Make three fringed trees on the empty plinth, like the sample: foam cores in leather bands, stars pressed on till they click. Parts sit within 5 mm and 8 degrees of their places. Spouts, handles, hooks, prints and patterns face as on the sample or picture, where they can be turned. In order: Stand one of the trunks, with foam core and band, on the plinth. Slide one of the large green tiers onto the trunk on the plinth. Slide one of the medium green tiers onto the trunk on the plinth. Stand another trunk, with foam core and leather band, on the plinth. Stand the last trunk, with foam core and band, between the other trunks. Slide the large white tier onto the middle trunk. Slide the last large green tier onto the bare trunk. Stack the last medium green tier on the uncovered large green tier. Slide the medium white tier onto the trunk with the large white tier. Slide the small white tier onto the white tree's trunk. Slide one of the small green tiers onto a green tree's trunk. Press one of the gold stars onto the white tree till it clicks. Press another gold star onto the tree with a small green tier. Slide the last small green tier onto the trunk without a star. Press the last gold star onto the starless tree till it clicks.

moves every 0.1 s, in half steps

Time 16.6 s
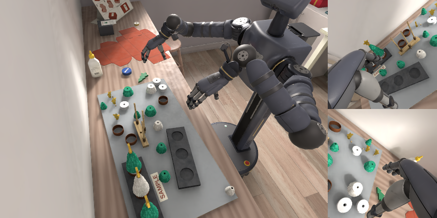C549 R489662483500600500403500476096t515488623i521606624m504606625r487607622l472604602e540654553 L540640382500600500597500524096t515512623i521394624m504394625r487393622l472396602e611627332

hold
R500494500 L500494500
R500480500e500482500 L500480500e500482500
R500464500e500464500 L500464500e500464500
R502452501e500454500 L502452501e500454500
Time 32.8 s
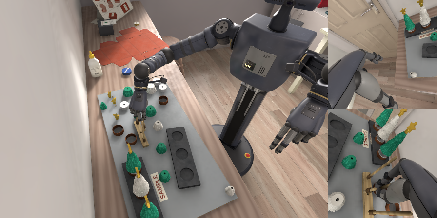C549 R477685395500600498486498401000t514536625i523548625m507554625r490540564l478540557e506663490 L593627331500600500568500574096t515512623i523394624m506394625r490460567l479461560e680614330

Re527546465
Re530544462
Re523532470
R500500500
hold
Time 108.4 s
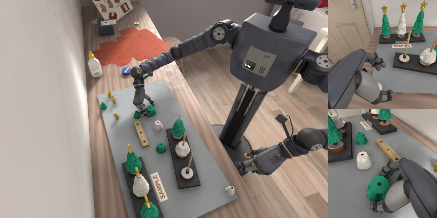C549 R482712431553582478460500408061t515506625i524581625m506583625r490540566l478539560e522675518 L578672333464587535574504567056t515489624i524418626m507418626r490460565l479461560e695635336

R502502501t500503500i500495500m500495500
Rt500503500i500495500m500495500
Rt500504500i500495500m500495500
Ri500495500m500495500
Rt500499500i500495500m500500499
Ri500495500m500501500
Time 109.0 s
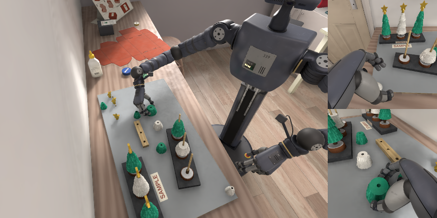C549 R482713431553582477460500408053t515507625i524573625m506577625r490540566l478539560e522675518 L578672333464587535574504567056t515489624i524418626m507418626r490460565l479461560e695635336

Rt500503500i499500500m500499500r500500499l501500499
R501496498i500501500m500498500l501501498
R501474493r500500498
R506450481500498500500
R516440453500496500500l500500499
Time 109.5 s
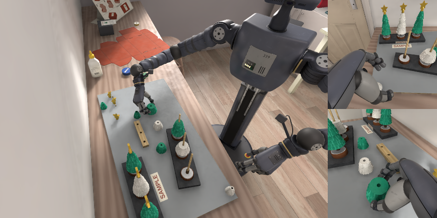C549 R483706428553582478461500408052t515508625i524574626m506577625r490540564l479540558e521674518 L578672334464587535574504567056t515489624i524418626m507418626r490460565l479461560e695635336

R528444424500494500500
R533450407500494500500r500500499
R534454402500494500500
R534456402500492500500
R534456405500492500500
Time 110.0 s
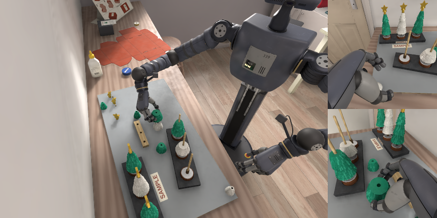C549 R492693404554582482468501405052t515509625i524574626m506577625r490540563l479539557e515674502 L578672333464587535574504567056t515489624i524418626m507418626r490460565l479461560e695635336

R532456404498494499500i500499500m500498500
R534456402498494499500
R534456402500494500500
R535456404499492502500
R534456405499492502500
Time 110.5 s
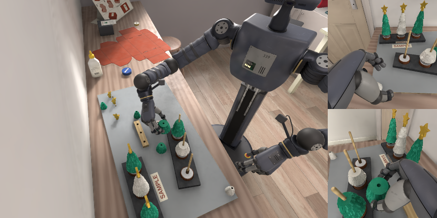C549 R501681378556582485474500403051t515509625i524573626m506576626r490540563l479539557e511671478 L578672333464587535574504567056t515489624i524418626m507418626r490460565l479461560e695635336

R534456405500494500500
R532456404500494500500
R535458404500494500500
R535458404499494502500
R535456404499494502500
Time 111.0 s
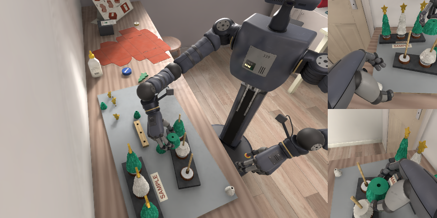C549 R510670352557582489480501402051t515509625i524573626m506576626r490540563l479539557e513661452 L578672333464587535574504567056t515489624i524418626m507418626r490460565l479461560e695635336

R532456404499494502500
R533456407500494500500t500503500i500499500
R529464420500494500500
R521472439499496502500
R510486467
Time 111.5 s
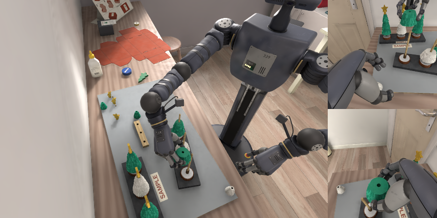C549 R517660331557582492486501401051t515509625i524573626m506576626r490540563l479539557e521644430 L579672333464587535574504567056t515489624i524418626m507418626r490460565l479461560e695635336

R502494491
hold
hold
hold
hold
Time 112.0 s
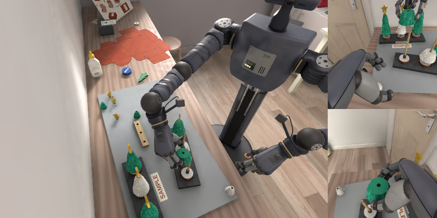C549 R517660331557582492485500401051t515509625i524573626m506576626r490540563l479539557e522643429 L578672333464587535574504567056t515489624i524418626m507418626r490460565l479461560e695635336

R531504519
R560508538
R551512536
R526510519
R510516506
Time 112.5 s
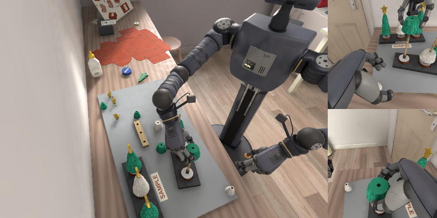C549 R526662337556582491485500401050t515509625i524573626m506576626r490540563l479539557e520654436 L578672334464587535574504567056t515489624i524418626m507418626r490460565l479461560e695635336

R503520500
R500514500
R500504500
hold
hold
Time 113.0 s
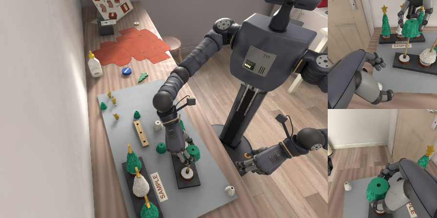C549 R527665337557582492485500401050t515509625i524573626m506576626r490540563l479539557e521655436 L578672334464587535574504567056t515489624i524418626m507418626r490460565l479461560e695635336

R498530499
R500560497
R500578497
R498582499e509530511
R498586499t501502500e511528509
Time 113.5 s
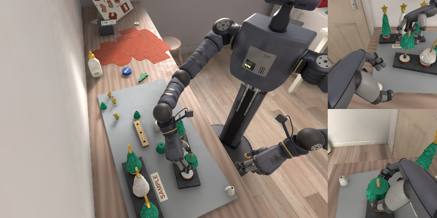C549 R526682336557582492485500401050t515509625i524573626m506576626r490540563l479539557e523661438 L578672333464587535574504567056t515489624i524418626m507418626r490460565l479461560e695635336

R498582496
R501570496
R501556498
R500530500
R499510502500500500500t500502500
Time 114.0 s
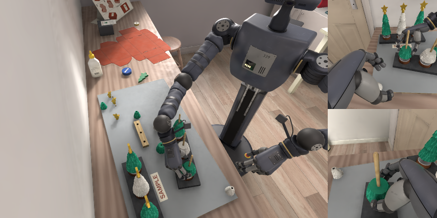C549 R526696335557582492485500401050t515509625i524573626m506576626r490540563l479539557e526666438 L578672333464587535574504567056t515489624i524418626m507418626r490460565l479461560e695635336

hold
hold
R500504500
R500508500t500501500m500499500
R500506500t500499500i500501500m500501500
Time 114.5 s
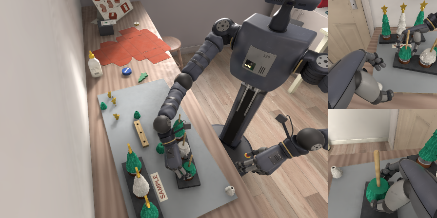C549 R526697336557582492486500401050t515509625i524573626m506576626r490540563l479539557e526666438 L578672333464587535574504567056t515489624i524418626m507418626r490460565l479461560e695635336

R498500499t500498500i500503500m500503500
R494490500t500496500i500504500m500504500
R486478504t500495500i500505500m500505500
R471460506t500494500i500513500m500510500r500500501l500500501
R456448512t500499500i500511500m500508500r500500502
